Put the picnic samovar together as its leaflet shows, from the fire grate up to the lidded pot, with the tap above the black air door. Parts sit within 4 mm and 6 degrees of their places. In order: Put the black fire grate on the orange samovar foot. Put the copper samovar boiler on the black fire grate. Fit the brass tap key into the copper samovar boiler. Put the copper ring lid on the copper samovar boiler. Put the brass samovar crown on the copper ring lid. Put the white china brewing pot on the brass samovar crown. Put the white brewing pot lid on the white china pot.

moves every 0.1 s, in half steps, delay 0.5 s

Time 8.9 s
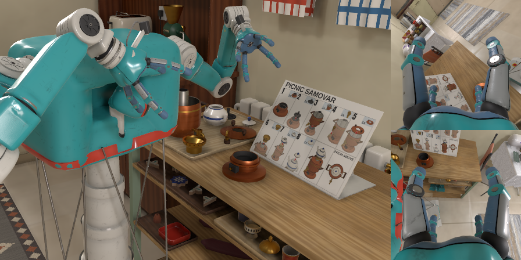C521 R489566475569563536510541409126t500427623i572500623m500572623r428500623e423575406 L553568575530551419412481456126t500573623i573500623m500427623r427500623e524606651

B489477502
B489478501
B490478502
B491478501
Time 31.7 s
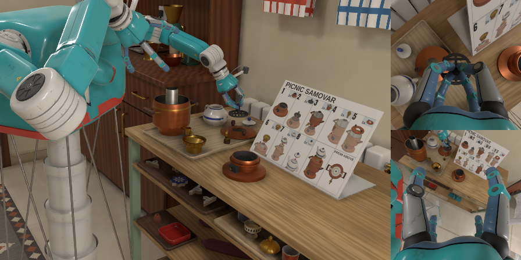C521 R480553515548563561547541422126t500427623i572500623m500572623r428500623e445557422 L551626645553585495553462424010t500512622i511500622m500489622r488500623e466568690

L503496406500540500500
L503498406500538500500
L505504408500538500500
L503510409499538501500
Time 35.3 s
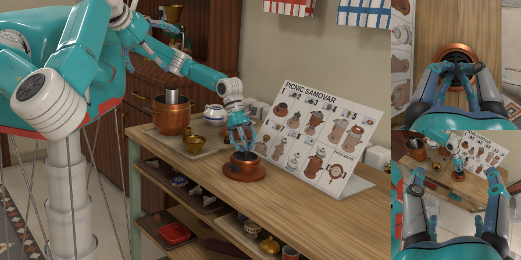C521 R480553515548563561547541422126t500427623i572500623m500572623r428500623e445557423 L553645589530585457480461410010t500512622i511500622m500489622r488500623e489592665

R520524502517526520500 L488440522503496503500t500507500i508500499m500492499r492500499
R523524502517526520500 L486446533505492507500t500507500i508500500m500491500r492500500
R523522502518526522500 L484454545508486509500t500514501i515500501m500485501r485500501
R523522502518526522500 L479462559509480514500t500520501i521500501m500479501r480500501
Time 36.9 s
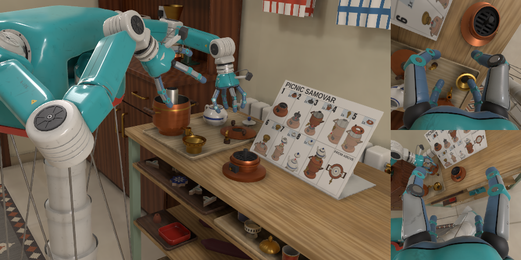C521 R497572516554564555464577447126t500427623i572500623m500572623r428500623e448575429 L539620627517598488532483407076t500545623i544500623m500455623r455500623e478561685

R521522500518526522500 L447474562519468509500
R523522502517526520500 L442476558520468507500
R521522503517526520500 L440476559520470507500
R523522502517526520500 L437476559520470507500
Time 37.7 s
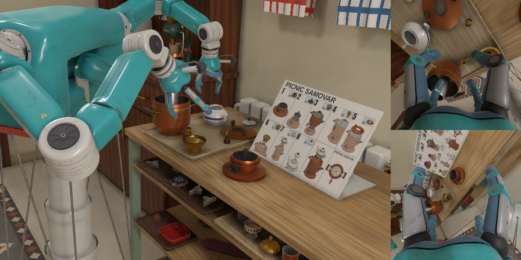C521 R507582516554566551429569486126t500427623i572500623m500572623r428500623e449584435 L520610654503598517569511429076t500545623i545500623m500455623r455500623e466534689

R523522502518528522500 L452514527510486504500
R521524503518528522500 L467516513506492503500
R523522502517526520500 L485508505503496500500
R523522502517526520500
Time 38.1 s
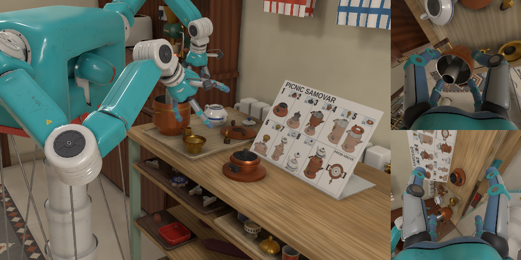C521 R512588516553568550418556512126t500427623i572500623m500572623r428500623e450589440 L505606668492594533584524451076t500545623i545500623m500455623r455500623e459512680

R521522500517526520500
R523522502517526520500
R523522502518526522500
R521524503518526522500
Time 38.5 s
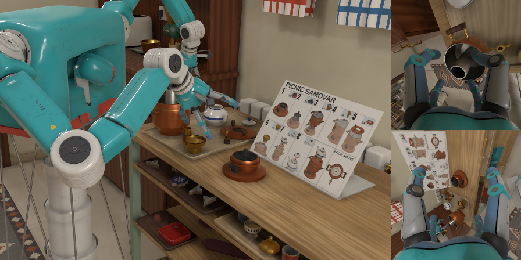C521 R517594516553570548415539536126t500427623i572500623m500572623r428500623e451594444 L496609673487592538588529461076t500545623i545500623m500455623r455500623e458509679

R521524503518526522500
R521522500517526520500
R521520500515526519500
R518518500515522516500
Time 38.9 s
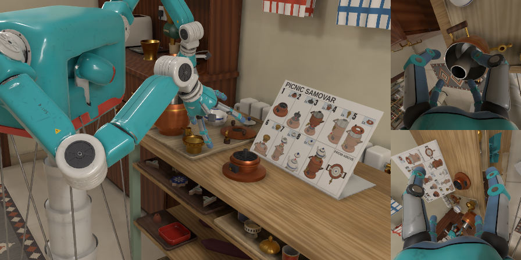C521 R522599516551572547419520556126t500427623i572500623m500572623r428500623e451597449 L496609673487591538588528462076t500545623i545500623m500455623r455500623e458509679

R514514502512516513500
R507508501506510508500
hold
hold
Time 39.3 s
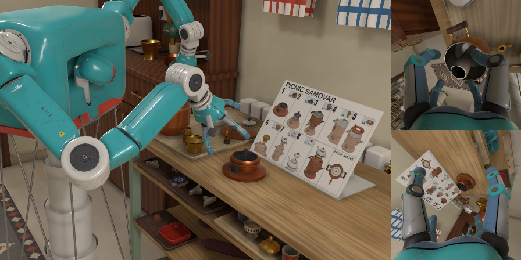C521 R527605516549574547430500572126t500427623i572500623m500572623r428500623e452600453 L496609673487591538588528462076t500545623i545500623m500455623r455500623e458509679

hold
hold
hold
R500496500
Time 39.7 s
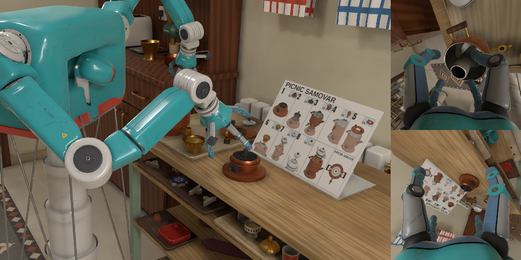C521 R530608517547574547439489578126t500427623i572500623m500572623r428500623e452601456 L496609673487591538588529461076t500545623i545500623m500455623r455500623e458509679

R499494499
hold
hold
hold
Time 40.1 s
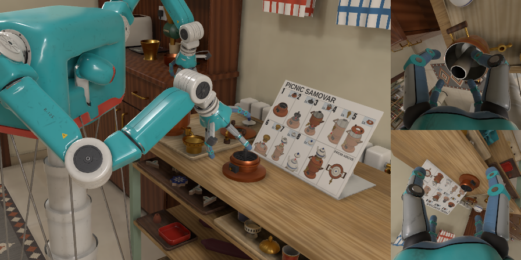C521 R530608517547574547439489578126t500427623i572500623m500572623r428500623e452601456 L496609673487591538588529461076t500545623i545500623m500455623r455500623e458509679

L484510499
L469522496
R499498501 L460528494
L461532495
L472536499
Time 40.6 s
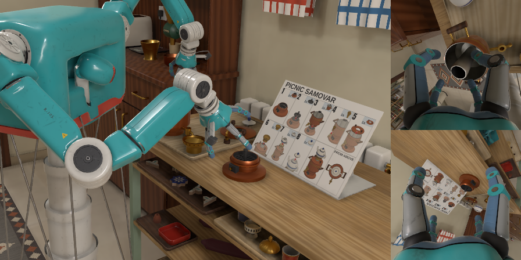C521 R530607516548574547439489578126t500427623i572500623m500572623r428500623e452601455 L496609673487591538588529461076t500545623i545500623m500455623r455500623e458509679

L482540502
L489538503
L493534505
L497518503
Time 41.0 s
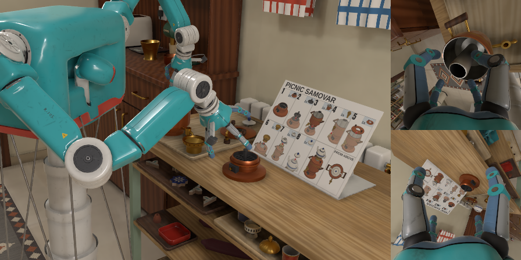C521 R530607517548574547439489578126t500427623i572500623m500572623r428500623e452601455 L490614672487591538588529461076t500545623i545500623m500455623r455500623e459510679

hold
L500498500
Lt500496500i496500500m500504500r504500500
Lt500488500i488500500m500512500r512500500
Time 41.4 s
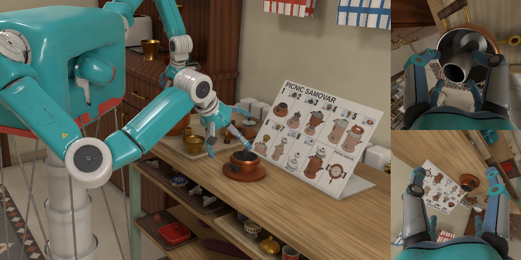C521 R530607517548574547439489578126t500427623i572500623m500572623r428500623e452601456 L486623673487591538588529461076t500545623i545500623m500455623r455500623e461518683

Lt500488500i488500500m500512500r512500500
Lt500488500i488500500m500512500r512500500
Lt500494500m500511500r511500500
Lt500494500i494500500m500505500r501500500
Lt500497499i498500499m500502499r503500499
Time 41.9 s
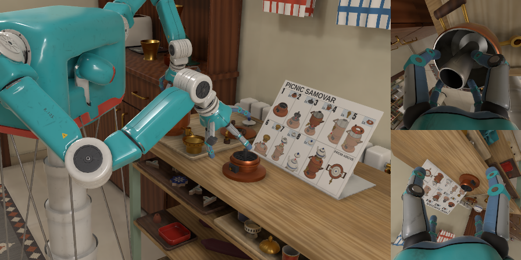C521 R530607517548574547439489578126t500427623i572500623m500572623r428500623e452601456 L486625673487591538588529462072t500542623i543500623m500457623r457500623e461519684

Lt500485494i481500492m500519492r521500492
Lt500474487i467500482m500535481r537500481
Lt500468482i460500474m500542473r544500472
L499494501t500468482i460500473m500543472r544500471
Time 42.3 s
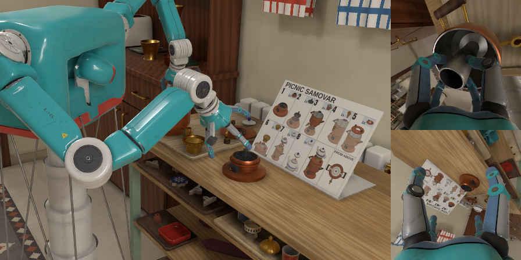C521 R530607517548574547439489578126t500427623i572500623m500572623r428500623e452601456 L486625673487591538588529462049t500531624i530500623m500468624r468500624e461519684

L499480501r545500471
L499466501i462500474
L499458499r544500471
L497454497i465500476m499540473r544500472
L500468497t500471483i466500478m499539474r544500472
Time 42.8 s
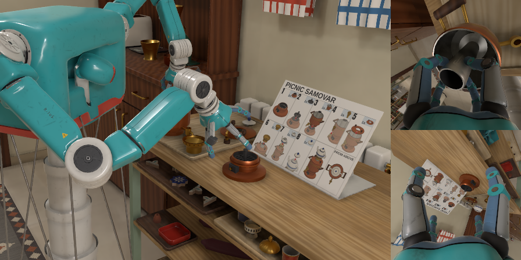C521 R530607517548574547439489578126t500427623i572500623m500572623r428500623e452601456 L486625673487592538588528461045t500528623i526500622m500470623r469500623e461519684

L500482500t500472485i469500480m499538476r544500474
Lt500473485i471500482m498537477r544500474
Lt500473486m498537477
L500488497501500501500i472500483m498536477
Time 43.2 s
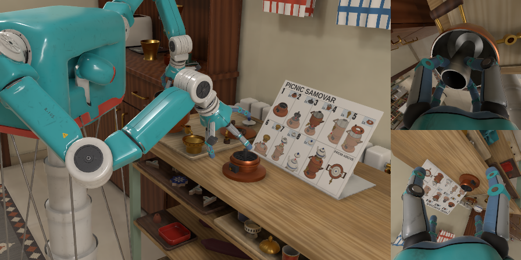C521 R530607517548574547439489578126t500427623i572500623m500572623r428500623e452601456 L486619673487592538588528461042t500527622i523500621m500472622r467500623e459511679

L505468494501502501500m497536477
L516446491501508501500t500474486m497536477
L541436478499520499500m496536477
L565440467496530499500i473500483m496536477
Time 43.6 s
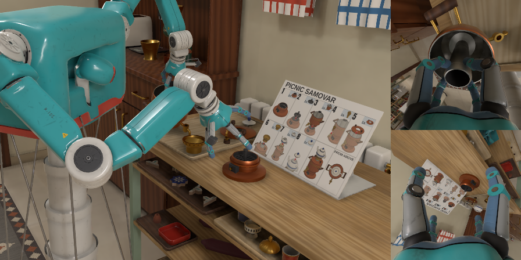C521 R530607517547574547439489578126t500427623i572500623m500572623r428500623e452601455 L486617673487592538588528461041t500527622i521500621m500473622r466500623e459510679

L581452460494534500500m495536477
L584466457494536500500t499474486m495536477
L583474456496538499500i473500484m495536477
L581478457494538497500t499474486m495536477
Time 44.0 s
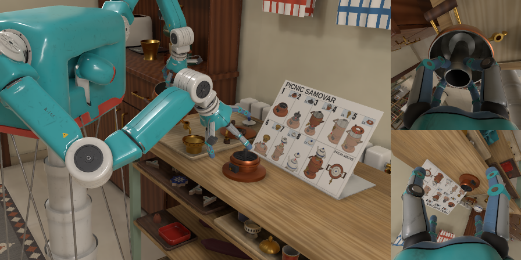C521 R530607517548574547439489578126t500427623i572500623m500572623r428500623e452601456 L489610672488592538586529458041t500527622i521500621m500473622r466500623e456505676

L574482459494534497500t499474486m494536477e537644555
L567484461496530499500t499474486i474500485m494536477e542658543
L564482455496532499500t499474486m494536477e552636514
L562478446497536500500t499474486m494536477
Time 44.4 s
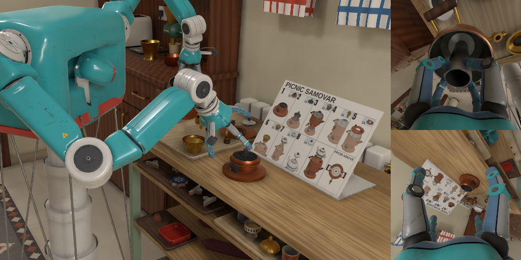C521 R530607517547574547439489578126t500427623i572500623m500572623r428500623e452601456 L506602663498593536572526436041t500527622i521500621m500473622r466500623e461515681

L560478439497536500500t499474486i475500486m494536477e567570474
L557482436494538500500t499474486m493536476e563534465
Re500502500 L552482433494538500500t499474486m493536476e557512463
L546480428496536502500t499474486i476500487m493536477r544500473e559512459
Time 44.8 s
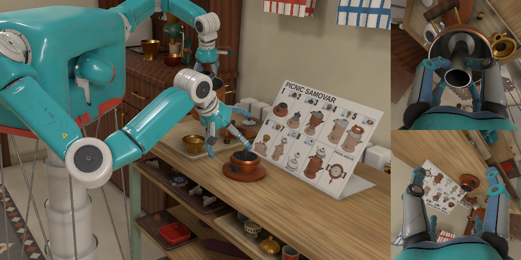C521 R530607517547574547439489578126t500427623i572500623m500572623r428500623e452601455 L522600654506595530554522419041t500527622i521500621m500473622r466500623e470544689

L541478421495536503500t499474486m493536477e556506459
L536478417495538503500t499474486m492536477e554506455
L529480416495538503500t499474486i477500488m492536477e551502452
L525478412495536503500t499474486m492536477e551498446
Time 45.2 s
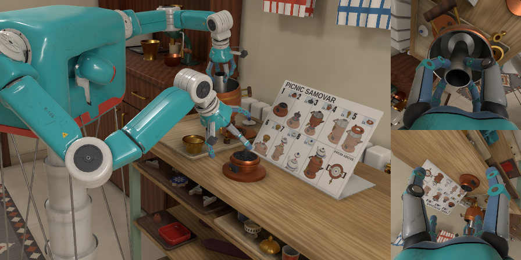C521 R530607517547574547439489578126t500427623i572500623m500572623r428500623e452601456 L535598642512596524530520407041t500527622i521500621m500473622r466500623e483555682

L520480408495536503500t499474486m492536477e549500442
L519484407496538504500t499474486m492536477e545488444
L519492410496538504500t499474486i478500489m491536477e543492440
L518500414496534504500t499474486m491536477e538506440
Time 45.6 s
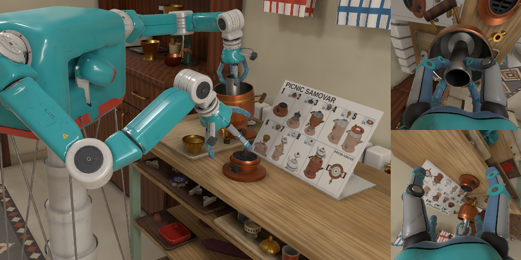C521 R530607517547574547439489578126t500427623i572500623m500572623r428500623e453600456 L544596625515597517502517401041t500527622i522500621m500473622r466500623e496556672

L514510424495530503500t499474486i479500489m491536476
L511526437496524502500t499474486m491536476
L506536460499518501500t499474487i479500490m491536477
L502540477499510501500t499474486i480500490m490536477
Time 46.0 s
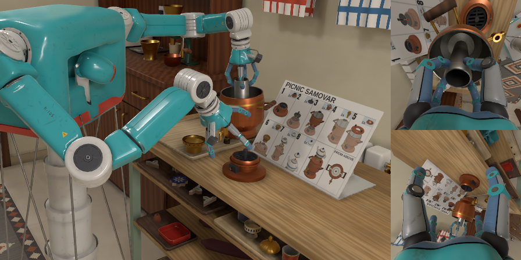C521 R530608517547574547439489578126t500427623i572500623m500572623r428500623e452601456 L550595605515598509475513404041t500527622i522500621m500473622r466500623e506555659

L498528490t499474486m490536476
L497510497t499474486i481500491m490536477
Lt499474486m490536477
Lt499474487m490536477
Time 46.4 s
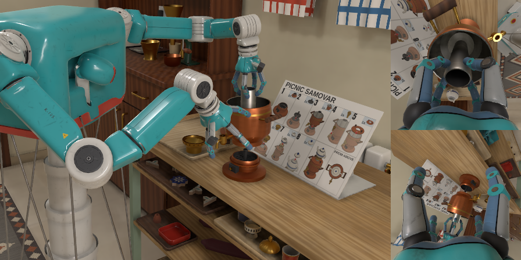C521 R530607517547574547439489578126t500427623i572500623m500572623r428500623e452601456 L553600590514599504455510411041t500527622i522500621m500473622r466500623e511560649

Lt499474487i482500492m489536477
Lt499474487m489536477
Lt499474486m489535477
L494488500t499474486i483500492m489535477
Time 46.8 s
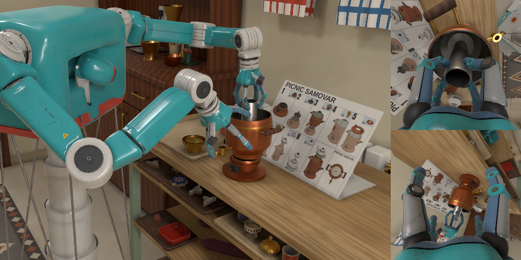C521 R530607517547574547439489578126t500427623i572500623m500572623r428500623e452601456 L554607588513599503453509412041t500527622i522500621m500473622r466500623e511562648

Lt499474487m489535478
Lt499474487m489534479r543500474
Lt499474487m489534479
Lt499474487i483501493m489534479
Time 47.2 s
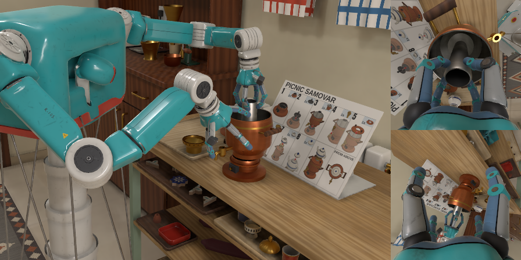C521 R530607517547574547439489578126t500427623i572500623m500572623r428500623e452601456 L554607588513599503453509412041t500527622i522500622m500473622r466500623e511562648

Lt499475487i484501493m489534479
L497492497499502501500t499475487i484501493m489534479
L497494495499502504500t499475487i484501493m489533479
L498494493500502506500t499475487i484501493m489533479
L500494492502502507500t499475487i484501493m489533479
L500496494t499475487i484501493m489533479
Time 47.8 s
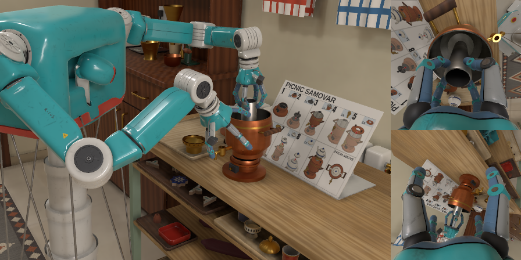C521 R530607517547574547439489578126t500427623i572500623m500572623r428500623e452601456 L554606588514599503453509412041t500527622i522500622m500473622r466500623e511562648

L497500497500500503500t499475487i484501493m489533480
L497500500t499475487i484501493m489533480r543501474
L497502500t499475487i484501493m489533480r543501474
L496502499t499475487i484501493m489533480r543501474
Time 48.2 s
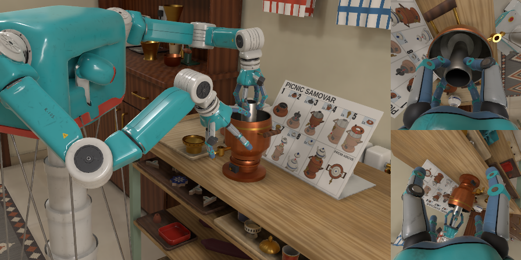C521 R530607517547574547439489578126t500427623i572500623m500572623r428500623e452601456 L554607586510599503451507413041t500527622i522500622m500473622r466500623e511563646

L496502499t499475487i484501493m489533480r543501474
L497500500t499475487i484501494m489533480r543501474
L497500500t499475487i484501494m489533480r543501474
Lt499475487i484501494m489533480r543501474
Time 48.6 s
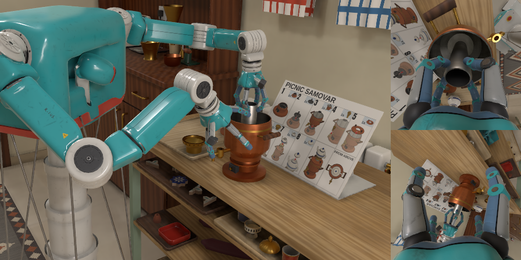C521 R530607517547574547439489578126t500427623i572500623m500572623r428500623e452601456 L554609586508600503451507413041t500527622i522500622m500473622r466500623e512563645

Lt499475487i484501493m489533480r543501474
Lt499475487i484501493m489533480r542501474
Lt499475487i485501493m489533480r542501474
Lt499475487i485501493m489532480r542501474
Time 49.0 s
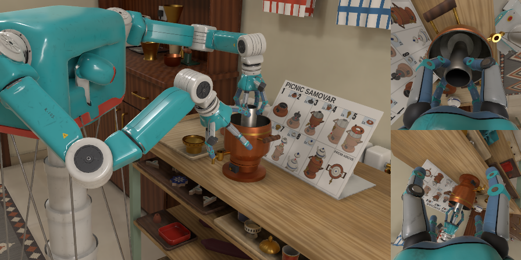C521 R530607517547574547439489578126t500427623i572500623m500572623r428500623e452601456 L554611586509600503451507413041t500527622i522500622m500473622r466500623e511564645

L497490503t499475487i485501493m489532480r542501474
L496492504501498501500t499475487i485501494m489533481r542501474
Lt499475487i484501493m489533480r543501473
L497494500t499474487i484501493m489533480r543501473
Lt499475487i485501493m489533480r543501473
L497496500t499475487i485501493m489533480r543501473
Lt499475487i485501493m489533480r543501473
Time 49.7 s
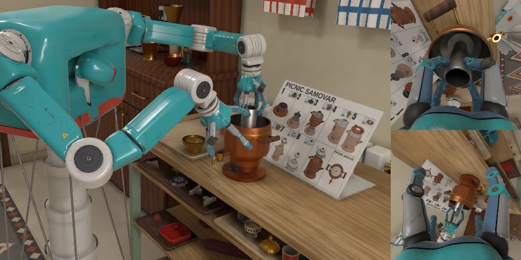C521 R530607517547574547439489578126t500427623i572500623m500572623r428500623e452601456 L554612586508600503451507413041t500527622i522500622m500473622r466500623e511565645

Lt499474487i485501494m489533480r543501473
Lt499474487i484501494m489533480r543501473
Lt499474487i484501494m489534480r543501473
L497492500t499475487i484501494m489533480r543501473
Lt499475487i484501494m489533480r543501473
Lt499474487i484501494m489533480r543501473
Lt499474486i484501493m489533480r543501472
L497490500t499474487i484501493m489533480r543501472
Lt499475487i484501493m489533480r543501472
Lt499475487i484502494m489533480r543501472
Lt499474487i484502494m489533480r543501472
Lt499475488i485501494m490533481r542501474
L497496500t499487495i493501497m496518493r523501491
Lt500501500i499500500m500500501r500500501
Lt500502500i502500500m500499500r499500500
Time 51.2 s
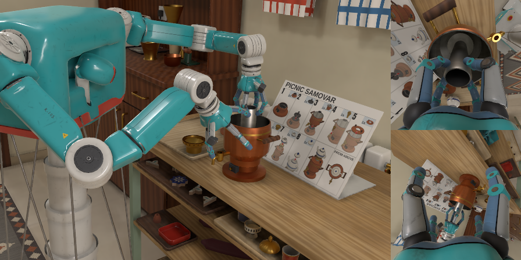C521 R530607517547574547439489578126t500427623i572500623m500572623r428500623e452601456 L554612586508600504452507413041t500527622i522500622m500473622r466500623e511565645

Lt500503500i503500500m500498500r498500500
Lt500503500i504500500m500497499r498500499
Lt500506500i511500500m500494500r496500499
Lm500494500
Li508500501r499500500
Lt500502500r503500500
Lt500502500i503500500m500498500r502500500
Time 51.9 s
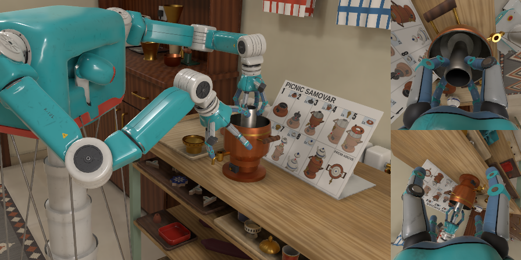C521 R530607517547574547439489578126t500427623i572500623m500572623r428500623e452601456 L554611586508600504452507413047t500530623i525500622m500470623r463500624e511565645

L497484500t500505500i505500500m500495500r499500500
L497464500i505500500
L497450503500496497500r498500500
L495448509501488496500t500500501i499500500m500500501r501500500
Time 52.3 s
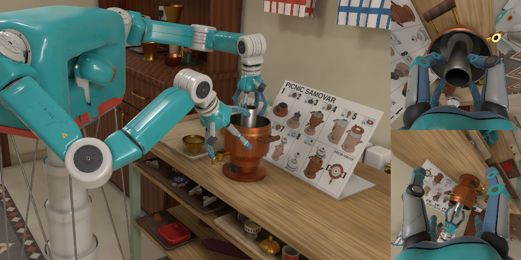C521 R530607517547574547439489578126t500427623i572500623m500572623r428500623e452601456 L554611586508600504452507413059t500536623i535500623m500464623r461500623e511565645

L492458517503478494500t500491500i490500500m500509500r510500500
L491474525503470494500t500488500i488500500m500512500r512500500
L492488527502464491500t500488500i488500500m500512500r512500500
L490496529502462491500t500497500i498500500m500503500r502500500
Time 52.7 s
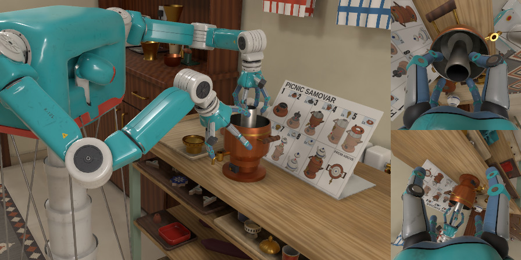C521 R530607517547574547439489578126t500427623i572500623m500572623r428500623e452601456 L554606586508600504453507412067t500540623i540500623m500460623r460500623e512562645

L490500529502462491500t500490497i485500495m500514496r515500495
L492502527502464491500t500496500i496500500m500504500r504500500
L493504529502464491500m500503501
L492506530504462493500t500492497i489500496m500512496r511500496e491488519
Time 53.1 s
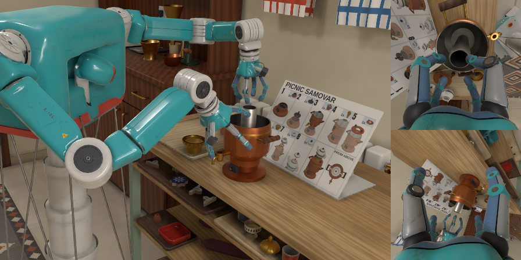C521 R530607517547574547439489578126t500427623i572500623m500572623r428500623e452601456 L552600591512599507472510405047t500529623i529500623m500470623r470500623e511559649

L490508529505462491500t500480490i473500485m500528485r527500485e491484519
L492506527504464490500t500502501i503500501m500498501r497500501
L492508527502464491500
L492508530502464491500
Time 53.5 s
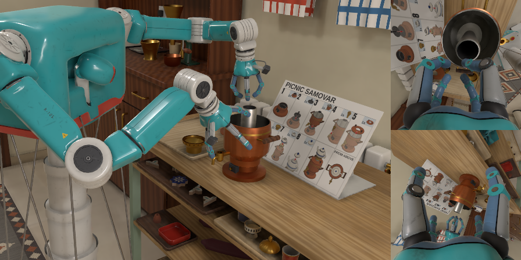C521 R530607517547574547439489578126t500427623i572500623m500572623r428500623e452601456 L551601597516598513500513401034t500524623i523500622m500476622r477500622e509559653

L490508529502464489500
L492506527502464489500m500497501
L492508527501464490500
L490508529502464489500
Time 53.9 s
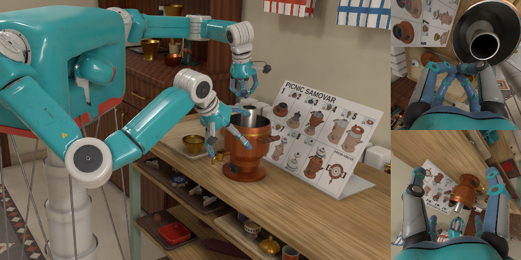C521 R530607517548574547439489578126t500427623i572500623m500572623r428500623e452600456 L550603603517596520528515405022t500519621i516500620m500484621r484500620e507557656

L490508529501464487500
L492508530501464487500
L493506529501464487500
L492508527501464487500
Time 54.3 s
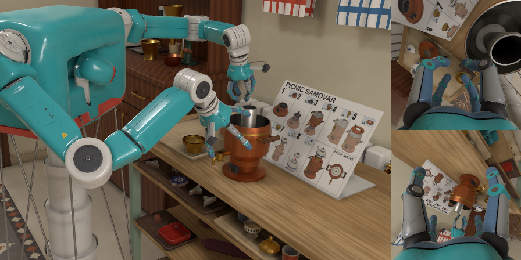C521 R530607517547574547439489578126t500427623i572500623m500572623r428500623e452601456 L548605610518595526554512417034t500524623i523500623m500477623r476500623e505558660

L492508527501466484500e491486513
L490506529501466484500e491482513
L490506529499466483500e488492516
L492510530499466483500
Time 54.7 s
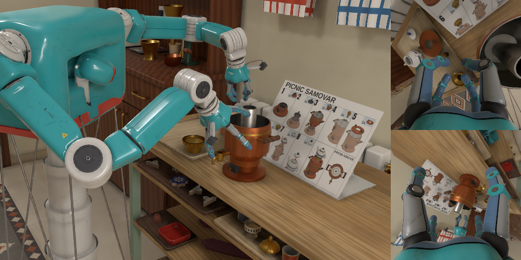C521 R530607517547574547439489578126t500427623i572500623m500572623r428500623e452601456 L547607616519593532575507434034t500524623i524500623m500477623r476500623e503559663

L493508529501466484500
L492506527501466484500
L492508527499466483500
L492512527499466483500
